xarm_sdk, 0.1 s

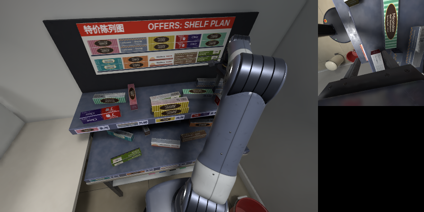R 509 -277 410, -1 1 -100, 100 -1 -1, 67. Base. Head -10 46. Camera 21 139 840, 69 -12 -72, -17 -99 0
arm.set_servo_cartesian([508.5, -276.8, 410.2, -179.4, -0.4, 89.4])
arm.set_gripper_position(520)
base.move(0.0, 0.0, 0.0)
head.move(-9.8, 45.8)

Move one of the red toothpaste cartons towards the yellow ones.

arm.set_servo_cartesian([513.3, -336.8, 401.5, -179.5, 0.0, 89.4])
